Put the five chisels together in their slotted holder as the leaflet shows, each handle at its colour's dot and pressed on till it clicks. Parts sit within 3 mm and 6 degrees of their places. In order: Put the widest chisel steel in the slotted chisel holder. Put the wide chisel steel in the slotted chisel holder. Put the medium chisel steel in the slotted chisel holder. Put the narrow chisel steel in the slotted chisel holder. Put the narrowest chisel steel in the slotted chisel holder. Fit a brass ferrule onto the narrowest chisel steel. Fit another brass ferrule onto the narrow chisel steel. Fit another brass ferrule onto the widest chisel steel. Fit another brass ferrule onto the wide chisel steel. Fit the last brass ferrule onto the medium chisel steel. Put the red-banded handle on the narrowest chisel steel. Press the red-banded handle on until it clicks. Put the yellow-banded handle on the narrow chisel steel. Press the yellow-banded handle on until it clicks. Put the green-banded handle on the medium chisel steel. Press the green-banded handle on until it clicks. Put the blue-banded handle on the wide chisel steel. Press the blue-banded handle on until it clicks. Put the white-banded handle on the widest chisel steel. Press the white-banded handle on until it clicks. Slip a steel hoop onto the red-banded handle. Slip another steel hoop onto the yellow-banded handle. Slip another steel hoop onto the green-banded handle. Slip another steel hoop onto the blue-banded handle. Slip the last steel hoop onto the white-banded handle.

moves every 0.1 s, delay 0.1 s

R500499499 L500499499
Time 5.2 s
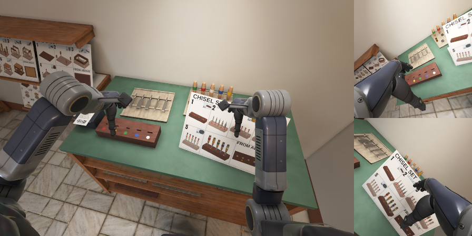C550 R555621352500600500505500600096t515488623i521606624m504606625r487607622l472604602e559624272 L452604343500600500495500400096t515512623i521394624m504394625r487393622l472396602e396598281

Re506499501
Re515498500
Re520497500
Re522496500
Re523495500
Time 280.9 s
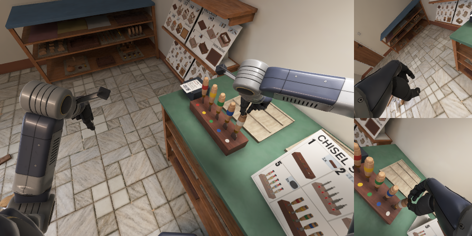C550 R563609355500600500575500566007t515536624i524557626m506558625r490540566l479539560e606543292 L428608342500600500537500407017t515475625i515431626m506457574r490459566l479461559e410614274

R500507499i500501500
R500508499
R500510499m500503502
R500511498t501504499i499497499m500502502r500500499l500501499
R500511498t501508497i499496498m500500501r500500497l501500497
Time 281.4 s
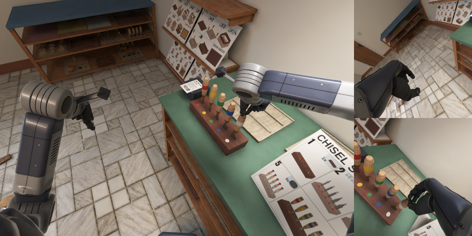C549 R564612356500600501575499566003t515537624i524557625m506554622r490541566l479539560e606545293 L428608342500600500537500407017t515475625i515431626m506457574r490459566l479461559e410615274

Rt501507498l501500497
Ri500498500m500501502r500500497l501500497
Rt501507498i500499500m500500502r500500497l500500497
Rt501508498i500498500r500500497 L501499500
R501505498t501509497m500499501r500500497l500501498e499498501 L501494500e500494500
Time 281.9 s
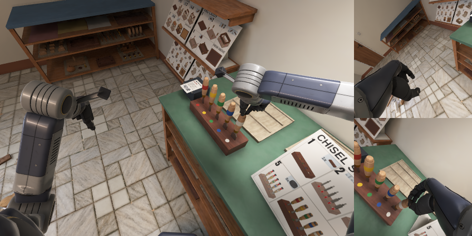C549 R564612356501600501575499566000t515539623i523554624m506554622r490541562l479539555e606545293 L429608343500600500537500407017t515475625i515431626m506457574r490459566l479461559e410615274

R501497498t501505499i500499500m500500502r500500497e499490501 L501486500e500486500
R500488498t501503499i500500499m500501501r500501498l500501499e499484501 L501480500e500481500
R500481498l500501499e499481501 L501479498e501480500
R500482497t500494502i500503501m500503501r500499507l500499506e499484501 L500483497e501483499
R500500498e499501501 L500500498e500500500
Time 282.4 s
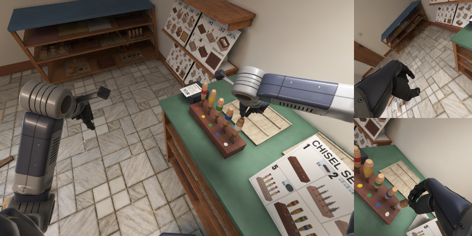C550 R563614355500600500575500566000t516543622i523554624m506555624r490541559l479540553e606546292 L428608342500600500537500407017t515475625i515431626m506457574r490459566l479461559e410615274

Re499508501 Le500507502
hold
R500497500
hold
Rt500498500i500502500m500502501
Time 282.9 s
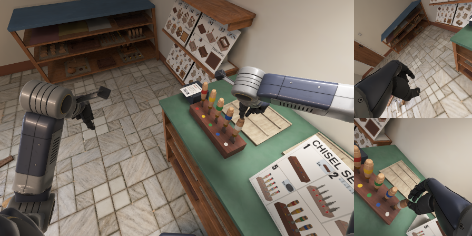C550 R563614355500600500575500566005t515537624i523557625m506557625r490540566l479539559e606545292 L429608342500600500537500407017t515475625i515431626m506457574r490459566l479461559e410614274

R508498498501500499500t500489500i500510500m500510501
R518497499t500485500i500514500m500514500
R532499498502500498500
R543501497503499497500e520497475
R549503496503499497500e521496471
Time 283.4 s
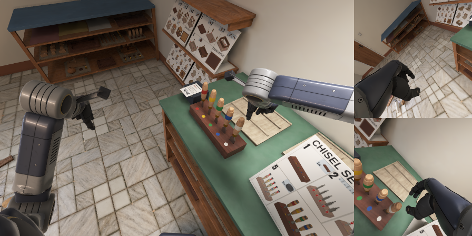C550 R574614355503600503575496566032t515523624i523570625m506570625r490540566l479539559e610545288 L429608342500600500537500407017t515475625i515431626m506457574r490459566l479461559e410614274

R551504495503499497500e520498469
R550506494503499497500e519501468
R549507494e516502470
R549508493502500498500e514503471
R550508492502499498500e512504471
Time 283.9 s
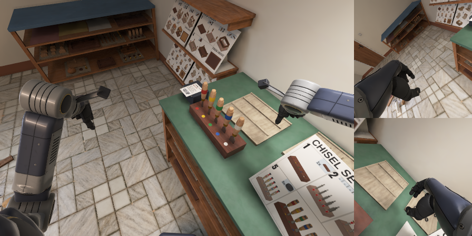C549 R601617353507600507573490567034t515522624i523571625m506571625r490540566l479539559e621544271 L429607342500600500537500407017t515475625i515431626m506457574r490459566l479461559e410614274

R549509492e510505473
R549511491e508504475
R548512489500499499500e507507476
R547512488500499500500e506508477
R546513488500499501500e504506482
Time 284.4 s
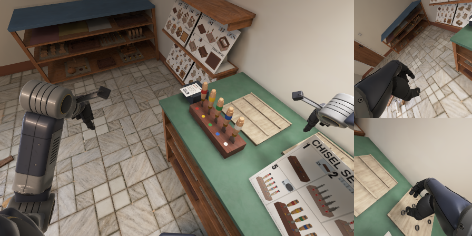C549 R629623348509599508572488569034t515522624i523571625m506571625r490540566l479539559e626546255 L428607342500600500537500407017t515475625i515431626m506457574r490459566l479461559e410614274

R546516486499499501500e503506485
R545517484499499501500e502507488
R543519483498499501500
R541521482498498502500
R539524480498498503500
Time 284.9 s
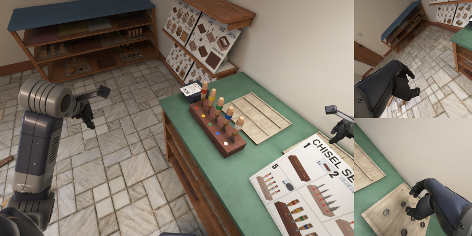C549 R653632340506600505570493571034t515522624i523571625m506571625r490540566l479539559e627549247 L429607342500600500537500407017t515475625i515431626m506457574r490459566l479461559e409614275

R536527477497499503500e501516496
R533529476497499503500e500519496
R528532475498499502500e500525496
R521534473e499527492
R514529477e498522492
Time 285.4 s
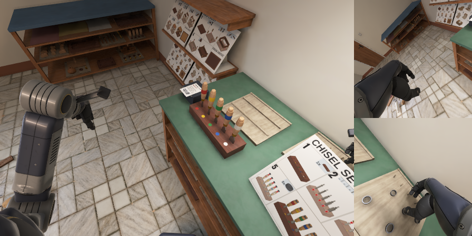C549 R671650327500600500569500572034t515522624i523571625m506571625r490540566l479539559e628561243 L428607342500600500537500407017t515475625i515431626m506457574r490459566l479461559e409614274

R508521483
R503511491
R500503496 L498500499
hold
hold
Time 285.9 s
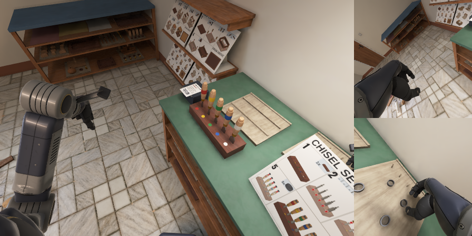C549 R675659321500600500569500572034t515522624i523571625m506571625r490540566l479539559e627568240 L428607342500600500537500407017t515475625i515431626m506457574r490459566l479461559e409614274

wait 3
R499498500
hold
R499498499
hold
hold
R499506499
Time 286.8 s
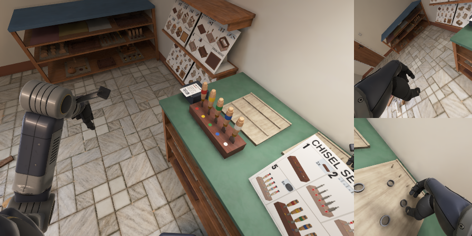C549 R675658321500600500569500572034t515522624i523571625m506571625r490540566l479539559e627568240 L428607342500600500537500407017t515475625i515431626m506457574r490459566l479461559e409614274

R499513500
R499517500
R499519499
R499517499
R499512499
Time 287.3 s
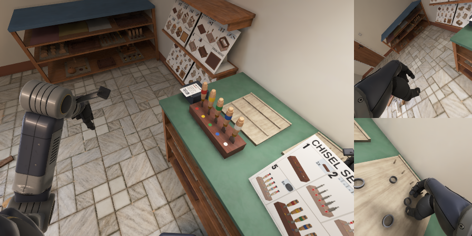C549 R674667321500600500569500572034t515522624i523571625m506571625r490540566l479539559e626574242 L428607342500600500537500407017t515475625i515431626m506457574r490459566l479461559e409614274

R499505499
hold
hold
Rt500505500i500496500m500496500
Rt500506500i500495500
Ri500495500m500496500
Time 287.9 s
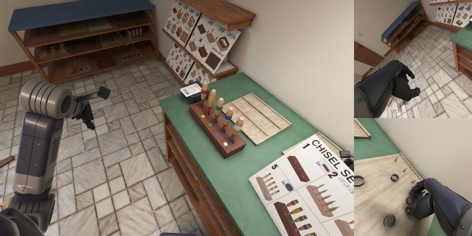C549 R674669321500600500569500572030t515524624i523569626m506569625r490540566l479539559e625577243 L428607342500600500537500407017t515475625i515431626m506457574r490459566l479461559e410614274

Rt500504500i500495500m500495500
Rt500502500i500499500m500499500
Rt500507498i500496499m500497499r500501499l500500499
Rt501511497i499495498m500496498r500500497l501500497
Rt500505498i500496499m500498499
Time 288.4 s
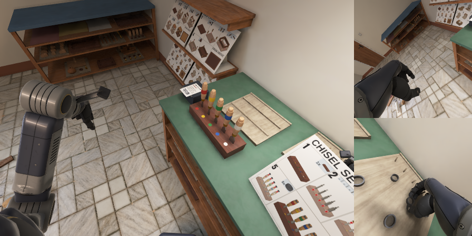C549 R674669321500600500569500572019t515530624i524565625m506565625r490540565l479539559e625577243 L428607342500600500537500407017t515475625i515431626m506457574r490459566l479461559e410614274

Rt501505499i500496499m500498500r500500497l501501497
Rt501507499i499495499m500497500r500500497l500500498
R499497499t501509498i499494499m500496499l500500498
R499488500r500500497l500500498e503490500
R496477502500499501500t501510497i499493498m500496498l500501498e504482496
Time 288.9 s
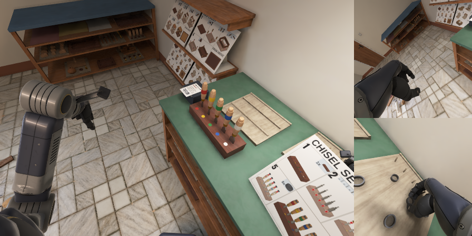C549 R674668321500600500569500572018t515531624i524564625m506564625r491540560l479539555e625576243 L428607342500600500537500407017t515475625i515431626m506457574r490459566l479461559e409614274

R487467507501499502500r499501497l500501498e505476494
R477462514501498503500l500501498e504472495
R469464519501497503500e503473500
R464468522501497503500t501512497m500496499r500501499l500501499e502476504
R461472523501497503500t501513497i499492498m500495499e501478507
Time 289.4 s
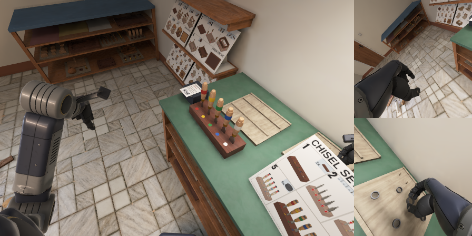C549 R664651328496600502566501575018t515531624i524563625m506563624r490541557l478541552e627564241 L428608342500600500537500407017t515475625i515431626m506457574r490459566l479461559e410614274

R460474524501497503500t502515496m500494498r500502499e500481509
R460476524502496502500e500486512
R459478524502496502500t502512497m500495498e499488515
R458479524501496502500t501510497i499493498e498488518 Le499501502
R458480525501496502500t501509497m500496498e497489520
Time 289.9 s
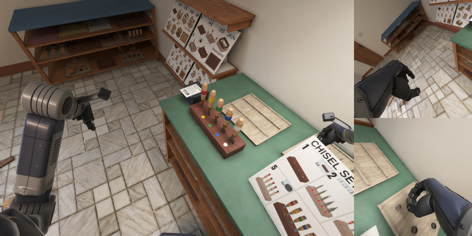C549 R642639342492600504561502579017t515531624i524563626m506563625r490543556l478541551e628555246 L428608342500600500537500407017t515475625i515431626m506457574r490459566l479461559e410615273

R458481525501495501500t501510497e496491522
R458481525501495501500i499494498e495492524
R458482525501495501500e494494525
R457483525501495500500e493494525
R457484525501494500500e491495528
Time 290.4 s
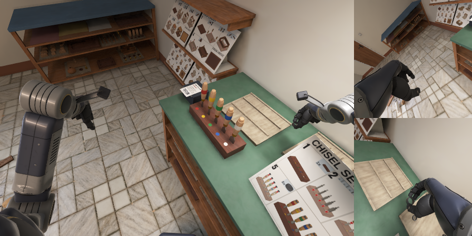C549 R619628357490599505554501584017t515531624i524563625m506563624r490543556l478541551e625548258 L428608342500600500537500407017t515475625i515431626m506457574r490459566l479461559e410614274

R456484525501494500500e489494529
R457485525501494500500
R456485525501494500500
R456486525500494499500e483497532
R457486526500493498500e480496533
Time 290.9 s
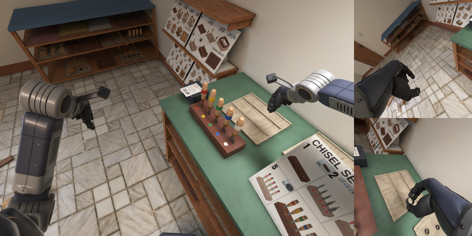C550 R595620371489599505544500590018t515531624i524563625m506563624r490543556l478541551e620546273 L428607342500600500537500407017t515475625i515431626m506457574r490459566l479461559e410614274

R456487526501493499500e478498533
R456488525501493499500e476501533
R456489525500493498500e474501531
R456490525500492498500e470503533
R456491526500492498500e468502530
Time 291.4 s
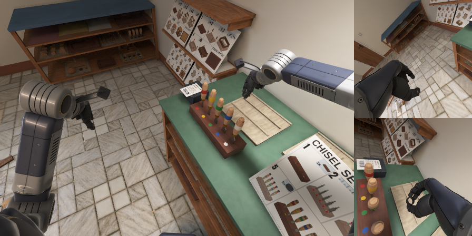C550 R571614386492600503531499595018t515531624i524563625m506563624r490543556l478541551e608544290 L428607342500600500537500407017t515475625i515431626m506457574r490459566l479461559e410614274

R456492526500492497500
R455494526500492497500
R455496527500491497500
R457499527500491497500t502511497
R460502526500492497500t502513497i498493498m500495499e451512521
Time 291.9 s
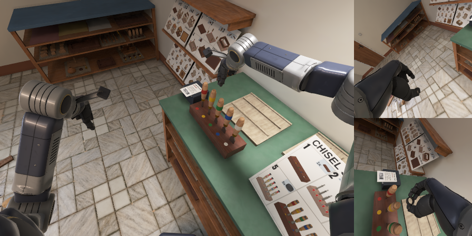C550 R547611402497600501515499599017t515531624i524563625m506563624r490543556l478541551e588548306 L428607342500600500537500407017t515475625i515431626m506457574r490459566l479461559e410614274

R470505520500494498500t502514496i498492498m500495498
R481506513500495498500t502515496m500494498
R492504506i499491497
R499501501t501510497i499493498m500497499
hold
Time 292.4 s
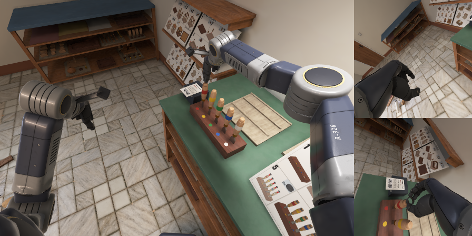C550 R536614410500600500506500600017t516531624i524563625m506563625r490543556l478541551e570553313 L428608342500600500537500407017t515475625i515431626m506457574r490459566l479461559e410614273

hold
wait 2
R501500498
hold
hold
R501499498
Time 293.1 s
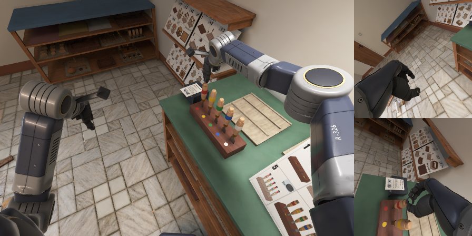C550 R536614410500600500506500600018t516531624i524563625m506563625r490543556l478541551e570554313 L428608342500600500537500407017t515475625i515431626m506457574r490459566l479461559e410614274

R501499498
hold
R501500498
R500501497501500501500
R500503497
R500504498500500501500
R500505498
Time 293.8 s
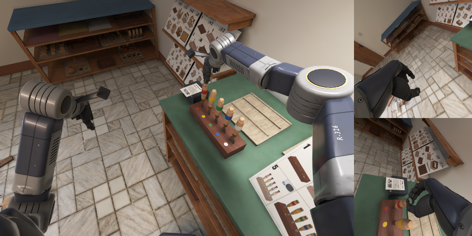C550 R536615410499600501506499600018t516531624i524563625m506563625r490543556l478541551e571554313 L428608342500600500537500407017t515475625i515431626m506457574r490459566l479461559e410614274

R500504498
R500504498
R500505498
R501505498
R501504499
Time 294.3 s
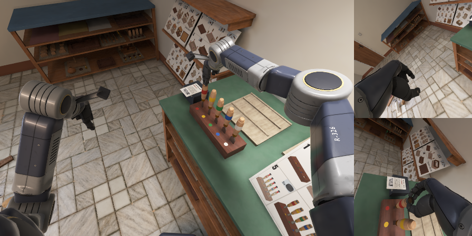C550 R535618410499600500506500600018t516531624i524563625m506563625r490543556l478541551e571556313 L428608342500600500537500407017t515475625i515431626m506457574r490459566l479461559e410614274

R501502499
R500501498
hold
R501499498
hold
R502500499t500505499i499497499m500498499
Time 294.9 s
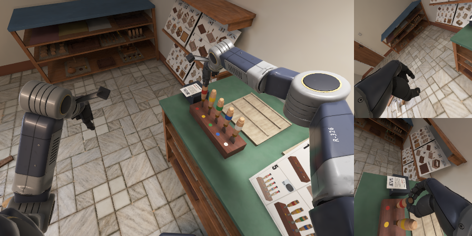C550 R536619410499600500506500600018t516531624i524563625m506563625r490543556l478541551e571557313 L428608342500600500537500407017t515475625i515431626m506457574r490459566l479461559e410614274

R503503500t499500500i500499500m500499500
R503504500t500499500i500501500m500502500
Rt500498500i500503500m500503500
Rt500497500i500504500m500504500
Rt500494500i500507500m500506500r500499502l500499501
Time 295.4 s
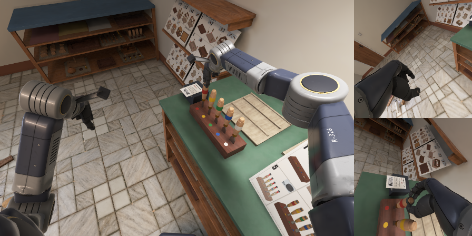C550 R536621410499600500506500600022t516528624i524566626m506565625r490543556l478541551e570558313 L428608342500600500537500407017t515475625i515431626m506457574r490459566l479461559e410614274

Ri500505500r500497503l500499504
Rr500498506l500499503
R500494498r500499504l501499505
R500483498l501499504
R508478494r500500502l501499504
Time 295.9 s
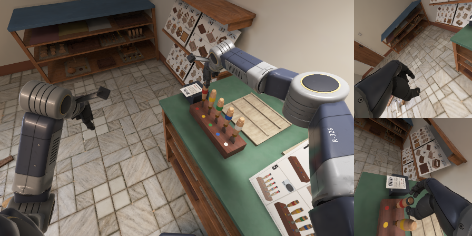C550 R536619410499600500506500600033t515523624i524572626m506571625r490540562l478540556e571557313 L428608342500600500537500407017t515475625i515431626m506457574r490459566l479461559e410614273

R521481487r500500502l500500502e524484493
R534488481r500500502
R544494476r500500502l500500501
R548499474500502500500r500500502
R548502473501505500500e539493477
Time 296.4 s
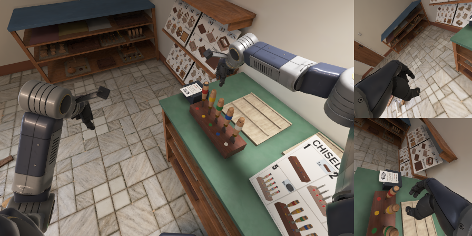C550 R552612402499600501507499600034t515523624i524572626m506571625r490540565l478539559e587550307 L428607342500600500537500407017t515475625i515431626m506457574r490459566l479461559e410614274

R546503473502509500500e533489477
R546504472502514499500e529488475
R545506471502517499500e525491476
R546507472503518500500e522493477
R546508472503518500500
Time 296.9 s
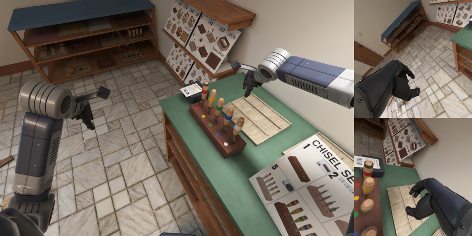C550 R578615387501600506530494595034t515523624i524572626m506571625r490540566l479539560e605544293 L428607342500600500537500407017t515475625i515431626m506457574r490459566l479461559e410614274

R546508472502518500500
R545508472502518500500
R544509472502518500500e514500480
R544510472501518501500e512500481
R544510471501518501500e512503480
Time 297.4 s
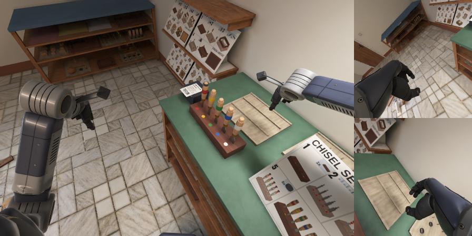C550 R603620372503599510560490579034t515523624i524572626m506571625r490540566l479539560e616544279 L428607342500600500537500407017t515475625i515431626m506457574r490459566l479461559e410614274

R544511471501518501500e512505479
R544511471501518501500e510505481
R544512471501517501500e509507482
R543513471501517502500e508507483
R543513471500518502500
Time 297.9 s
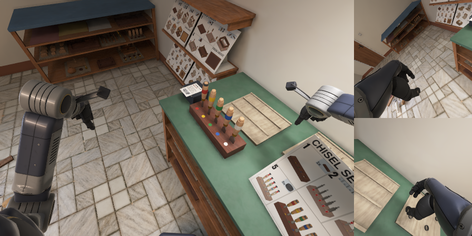C549 R627626356504599511584491554034t515523624i524572626m506571625r490540566l479539560e622546267 L428607342500600500537500407017t515475625i515431626m506457574r490459566l479461559e410614274

R542513471500518501500
R541514470500518501500e505509487
R542514470500518502500e504508488
R541515470499518502500e503511492
R541516470499518502500e502511494
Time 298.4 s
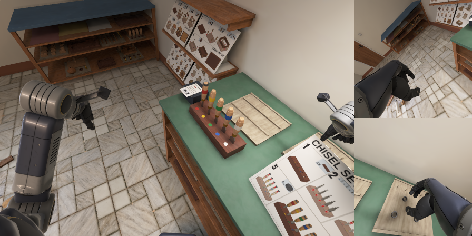C549 R651635340503599510597495522034t515523624i524572626m506571625r490540566l479539560e626550258 L428608342500600500537500407017t515475625i515431626m506457574r490459566l479461559e410614274

R539517470499518502500 Le500499500
R539518469498518502500
R538519468498518501500
R536521468498518501500
R534522468497518501500
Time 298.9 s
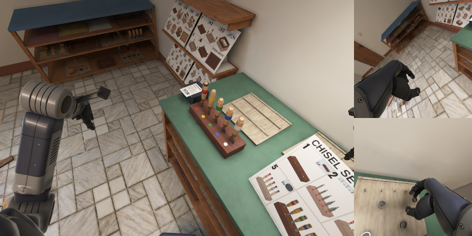C549 R672646323502600506599499488034t515523624i524572626m506571625r490540566l479539560e626558255 L428608342500600500537500407017t515475625i515431626m506457574r490459566l479461559e409614274

R531525468497518502500
R524523472497515501500
R514519479497511500500
R506512487498507500500
hold
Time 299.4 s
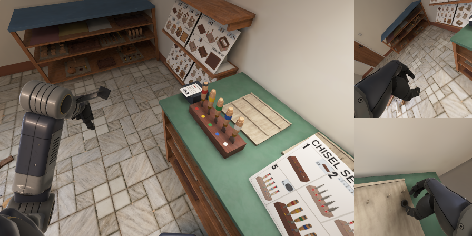C549 R685658309500600500592500461034t515523624i524572626m506571625r490540566l479539560e624570258 L428608342500600500537500407017t515475625i515431626m506457574r490459566l479461559e409614274

R500499498
hold
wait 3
R498498501
hold
hold
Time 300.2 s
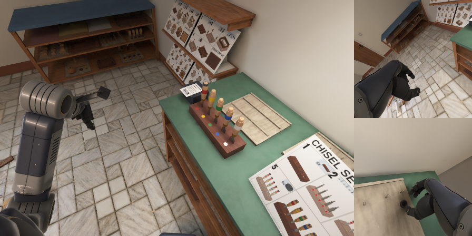C549 R686658308500600499592500460034t515523624i524572626m506571625r490540566l479539560e624571259 L428608342500600500537500407017t515475625i515431626m506457574r490459566l479461559e409614274

hold
R499506498
R499513498
R499517499e495510509
R499519499
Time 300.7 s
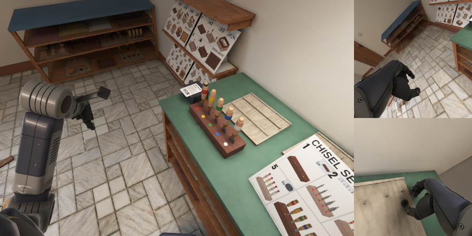C549 R686661308500600500592500460034t515523624i524572626m506571625r490540566l479539560e623573260 L428608342500600500537500407017t515475625i515431626m506457574r490459566l479461559e409614274

R499517499
R499512499
R499505499
R499501499
hold
